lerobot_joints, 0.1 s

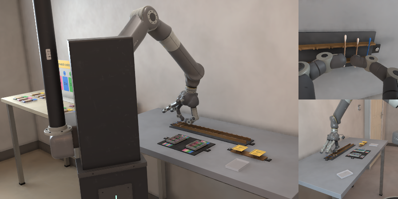R joints 50 48 -14 93 22 55 -130, 419 -480 39, 23 13 -97, 85 46 26, 6, tips 0 -16 158, 30 124 157, 0 14 160, -30 117 164. Torso joints 755. Base. Camera -1118 135 580, 93 -26 -24, -28 -96 -5
{"j1.pos": 49.7, "j2.pos": 47.6, "j3.pos": -14.4, "j4.pos": 92.7, "j5.pos": 22.0, "j6.pos": 54.6, "j7.pos": -129.5, "grip.pos": 4, "thumb_x.pos": 0.0, "thumb_y.pos": -15.9, "thumb_z.pos": 157.6, "index_x.pos": 30.3, "index_y.pos": 124.3, "index_z.pos": 157.2, "middle_x.pos": 0.0, "middle_y.pos": 13.6, "middle_z.pos": 159.8, "ring_x.pos": -30.3, "ring_y.pos": 117.0, "ring_z.pos": 163.6, "t1.pos": 755.5, "forward.pos": 0.0, "left.pos": 0.0, "turn_left.pos": 0.0}

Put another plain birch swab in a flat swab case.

{"j1.pos": 49.7, "j2.pos": 47.4, "j3.pos": -14.4, "j4.pos": 92.9, "j5.pos": 22.3, "j6.pos": 54.2, "j7.pos": -129.6, "grip.pos": 5, "thumb_x.pos": 0.0, "thumb_y.pos": -16.0, "thumb_z.pos": 157.6, "index_x.pos": 30.3, "index_y.pos": 124.1, "index_z.pos": 157.2, "middle_x.pos": 0.0, "middle_y.pos": 13.7, "middle_z.pos": 159.8, "ring_x.pos": -30.3, "ring_y.pos": 121.6, "ring_z.pos": 160.1, "t1.pos": 755.5, "forward.pos": 0.2, "left.pos": 0.0, "turn_left.pos": 0.0}
